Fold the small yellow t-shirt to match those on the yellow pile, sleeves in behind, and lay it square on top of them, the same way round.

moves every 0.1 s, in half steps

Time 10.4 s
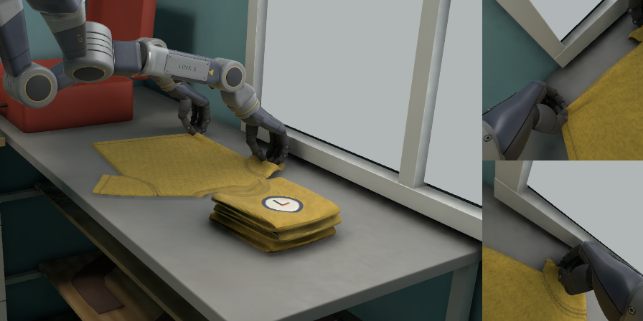C519 R514626625500600500587500549000t517551616i520562623m504561622r488567622l472569609e427559570 L471626671500600500413500451000t517453618i520440623m504442622r488437622l472436609e387586613

R493500495t503515492i500483494m500493498r500494500l500494500 L495498495t503481490i500518494m500506499r500505500l501505500
R495500495t502514493m500493499r500494500l500494500 L497498495r500504500
R495500495t502516492i499482494m500493499r500495500l501495500 L496500497t503481489i499519493m501506498r500504500l500504500
R495500495r500496500 L496500497t502481490i498518493m501506498r500504500l500503500
R495502495t502518490i499480493m501493498l500497500 L494500497t502479489i498519493m501507498l500503500
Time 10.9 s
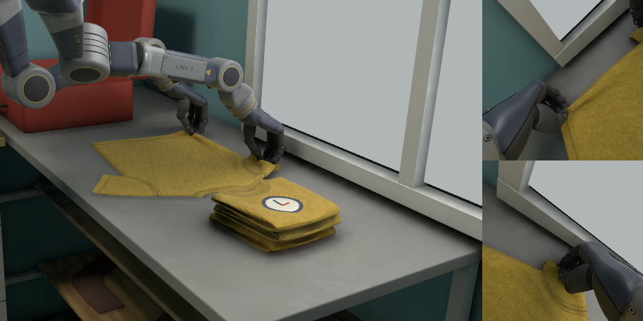C519 R513626624500600500587500549000t517551617i520562625m504557623r488559622l473561609e425560569 L470626670500600500413500451000t517452619i523441624m505444623r488444622l472442609e386586613

R495502495t503521488i499477491m501492497r500497500l500497500 L495500495t503478488
R495502495t503521487m501491497 Lt503476486i498521491m500508497r500502500l500502500
R495502495t503522486i500476490r500498500l500498500 L497500495t503474484i496523490m500510496r500502500l500502500
R495502495m501491496r500498500 L497500495t503473483i496523490l500502500
Rt503523486i502475490m501491496l500498500 Lm500510496r500502500l500502500
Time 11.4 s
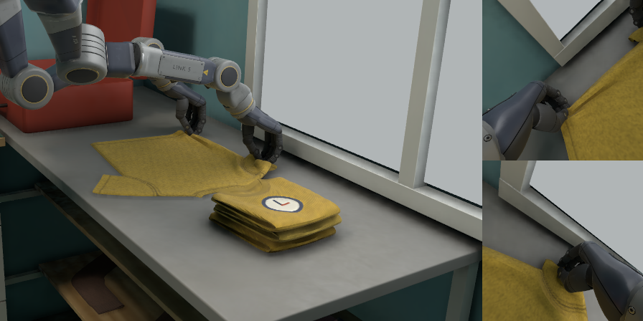C519 R512625623501600500587499549000t520552617i526560625m504553623r488555622l472557609e424560569 L470626670500600500413500451000t517452620i524442625m504446624r488447622l472445609e385587612

Rt501522486m500494497r500498500l500498500 Lt503472483i496523490l500502500
Rt503513492i494486494m500495498r500498500l500497500 L498502500i498524489m501510496
R500498498t503510494i496492496r500498500 Lr500501500
Rt498476513i497510505m500504504r500497500l500497500 Lt505471482i500525488m501510495r500502500l500501500
Rt498478514i497508506m500502505r500495500l500495500 Li500526488
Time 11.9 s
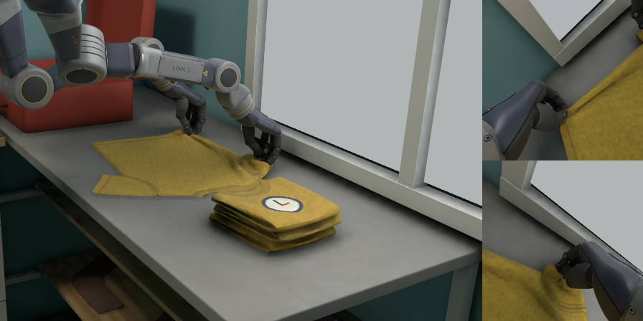C519 R511626623500600500587500549000t517565611i523545620m504549621r488553622l472554609e424561569 L470626670500600500413500451000t515452620i520442626m505446624r488449622l472447609e385587612

Rt499480513m500501504r500495500 Lt505471482m500511495
Ri499501502m500498502 Ll500501500
Rt501484508i499496499m500496500
Lt505470481m501511494r500501500
Rt501487506m501498499 Li499527488
R500500498t503500499i497489495m501494496 L500500498
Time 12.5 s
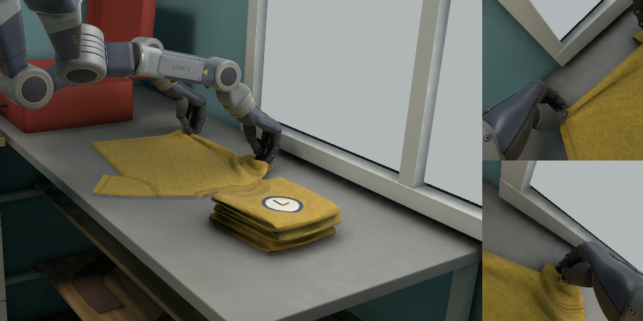C519 R512625623501600500587499549000t514561618i523551626m503548626r488547622l472549609e424560569 L469625670500600500413500451000t516451620i520442626m503446625r488451622l472448609e385587612

Rt505514490i497481491m502490494 Ll501501500
R498500498t506520484i496477488m502488493 L500500498i498527487m501512494
Rt507519486 L498500498
R498498498 Ll500501500
Rt507517488 Lt505469480r500501500
